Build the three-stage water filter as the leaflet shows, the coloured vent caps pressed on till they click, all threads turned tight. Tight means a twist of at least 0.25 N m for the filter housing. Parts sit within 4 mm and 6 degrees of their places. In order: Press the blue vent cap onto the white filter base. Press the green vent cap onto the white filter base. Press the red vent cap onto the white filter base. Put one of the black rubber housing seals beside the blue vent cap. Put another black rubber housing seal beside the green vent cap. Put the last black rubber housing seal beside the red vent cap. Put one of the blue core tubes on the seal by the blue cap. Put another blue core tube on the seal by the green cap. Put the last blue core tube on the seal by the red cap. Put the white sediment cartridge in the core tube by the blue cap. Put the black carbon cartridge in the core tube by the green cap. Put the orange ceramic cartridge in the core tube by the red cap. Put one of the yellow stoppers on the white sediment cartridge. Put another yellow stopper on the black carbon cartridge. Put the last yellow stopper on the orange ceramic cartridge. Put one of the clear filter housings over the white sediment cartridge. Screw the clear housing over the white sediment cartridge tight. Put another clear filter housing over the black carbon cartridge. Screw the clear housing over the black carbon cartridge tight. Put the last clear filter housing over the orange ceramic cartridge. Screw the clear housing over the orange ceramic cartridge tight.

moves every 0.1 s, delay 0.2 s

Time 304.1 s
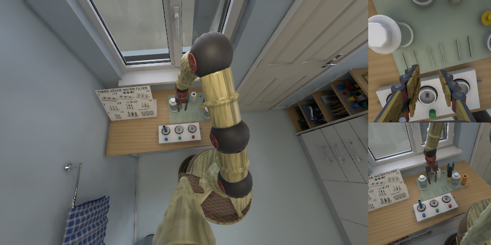C569 R499719368500600499599500488036e518558318

R540501538501507500500
R541501538501507499500
R541501538501507499500
R541501538501506499500
R540501538501506499500
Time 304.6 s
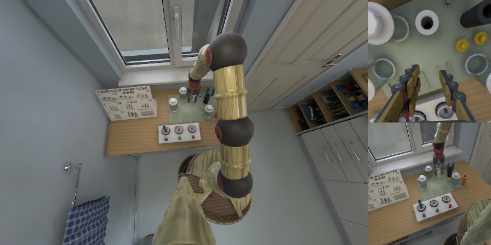C569 R522721390500600499597500475036e534566329

R540500539501506499500
R540501538501506500500
R541501538501506500500
R540502537501506500500
R537502535501506499500
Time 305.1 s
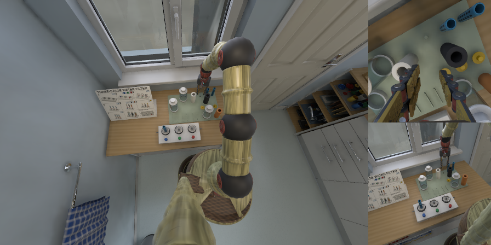C569 R540722408500600499594500466036e543574335

R531504529501505499500
R523506522501504500500
R515505513
R507502505501501500500
hold
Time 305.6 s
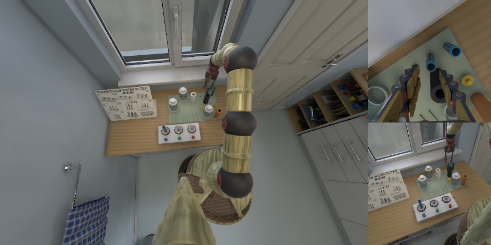C569 R555725423499600499591500458036e552586342

hold
R500506498
R500515498
R501523498500500499500
R501523500500500499470
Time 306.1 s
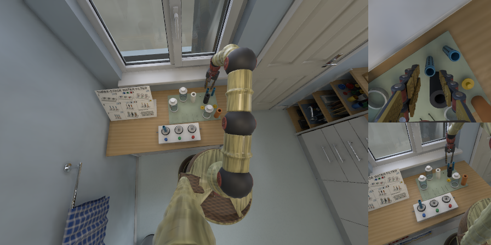C569 R556728424500600500591500458036e553588343

R500520498500500500500
R500514498
R501506498
hold
hold
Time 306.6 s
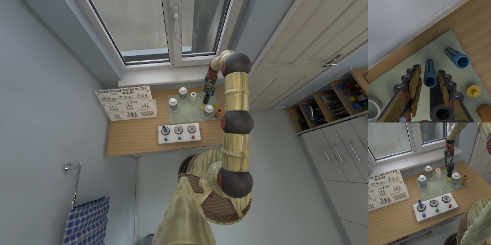C569 R556738424500600499591499458028e553596346

R501498499500500500490
R501498499500500500490
R500498499501500500490
hold
R501498498500500500500
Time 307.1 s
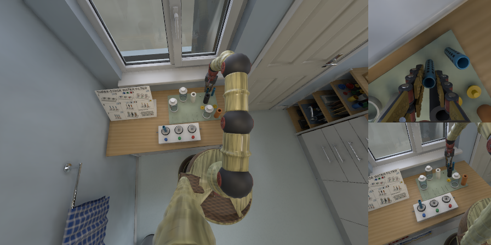C569 R556738424500600500591500458020e553596346

hold
R501498499
hold
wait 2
R501487498
R501475499
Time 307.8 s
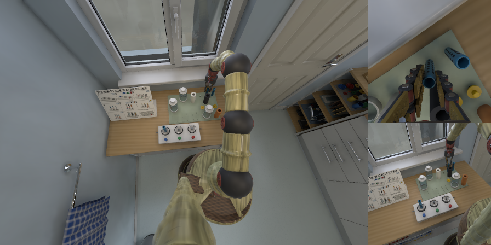C569 R556738424500600500591500458020e553596346

R501460499
R500454498
R500446497
R497445494
R489451483500497500500
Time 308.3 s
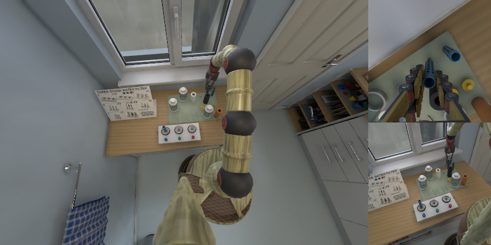C569 R556725424500600501591500458020e553587342

R480462471499495500500
R472477460499494500500
R469489455499493500500
R468499453499492500500
R468503453499492501500
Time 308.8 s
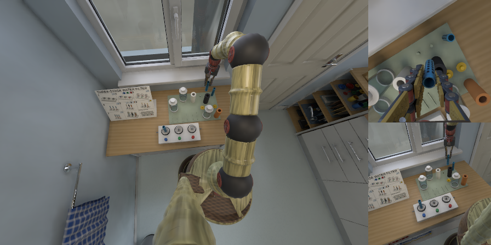C569 R548704414501600501593500463020e549567331

R468506453499493501500
R468507453499493501500
R469506454500493500500
R468506454500492500500
R468506453499492500500
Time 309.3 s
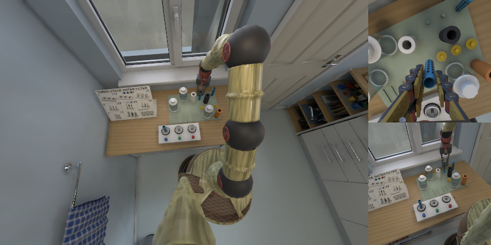C569 R532707392500600500597500475020e540557322

R468506453499493501500
R468506453499493501500
R468506454500493501500
R469506454500492501500
R469506454499492501500
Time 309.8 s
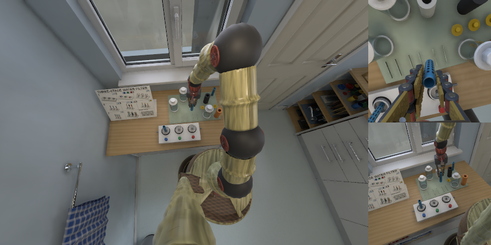C569 R515711369501600500599499488020e530552314

R469507453499493501500
R468509454499493500500
R470511457500493500500
R474513462499494501500
R481514472499496501500
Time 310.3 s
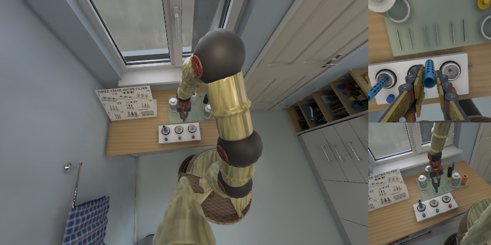C569 R499715346501600501600499501020e518550306

R489515481499497501500
R495509491
R499503496
hold
hold
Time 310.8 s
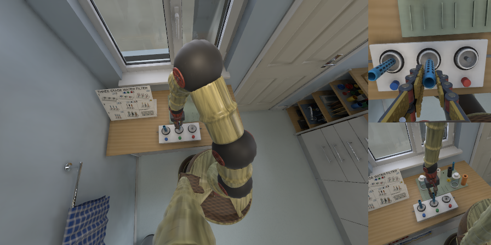C569 R490722334501600500600499509020e510554305

R501502499
R502507499
R502510499
R501511499
R500512499501500501500
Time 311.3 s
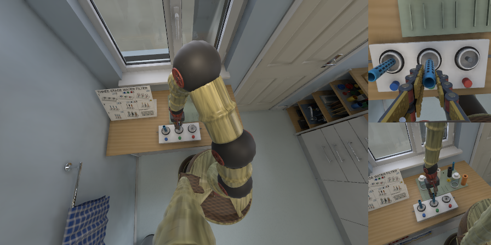C569 R490724334500600500600500508020e509555306

R501513499
R501511499
R501508499
hold
hold
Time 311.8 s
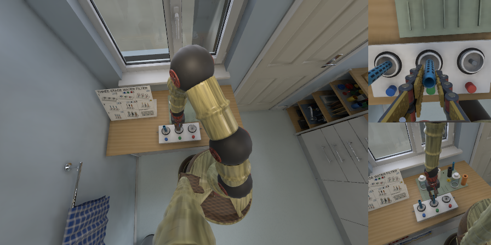C569 R490731334500600500600500508020e507560309

R501500499500500500516
hold
hold
hold
hold
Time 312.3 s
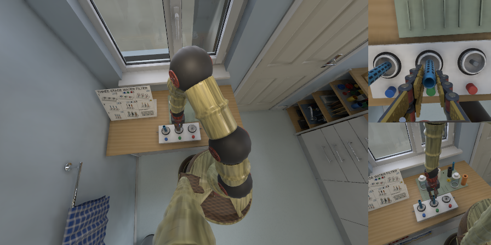C569 R490732334500600500600500508023e506561310

hold
R501496498
R501487498
R502476500
R507467507
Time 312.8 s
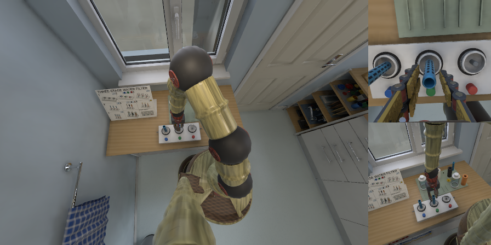C569 R491731334500600500600500508037e506561310

R514466514
R525475527
R533486537
R538495543
R538499544
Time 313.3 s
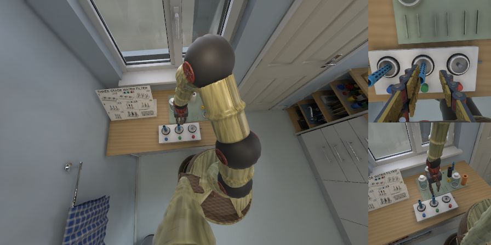C569 R497718342499600500600501509037e515551306

R538501543
R538500542
R539500542
R539501543
R539502543
